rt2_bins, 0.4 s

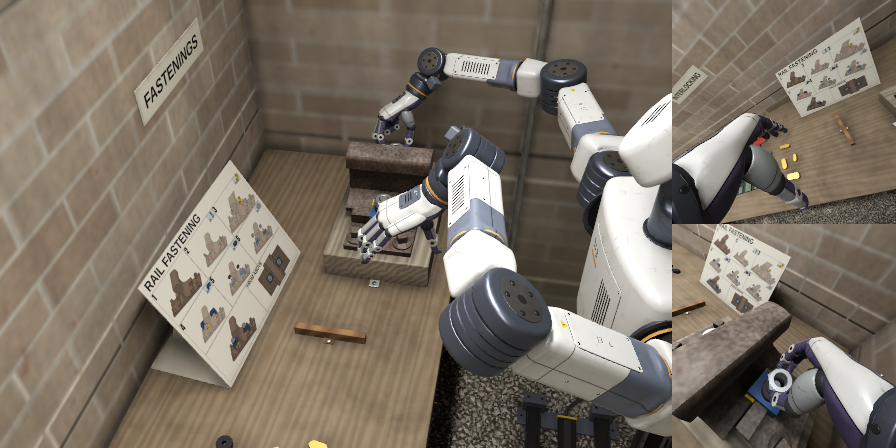R 454 -654 188, -3 34 -94, 100 9 0, 33, tips 16 23 124, 24 71 125, 7 71 125, -10 43 56, -22 41 51. L 446 -69 399, 0 0 -100, -100 0 0, 96, tips 15 12 123, 21 -106 124, 4 -106 125, -13 -107 122, -28 -104 102. Base. Camera 458 796 1223, 8 -74 -66, -100 -6 -6

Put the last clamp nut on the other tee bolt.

0 128 129 121 128 130 127 206 128 128 128 128 128 128 128 128 128 128 128 128 128 128 128 128 128 128 128 128 128 0 128 128 128 128 128 128 128 128 128 128 128 128 128 128 128 128 128 128
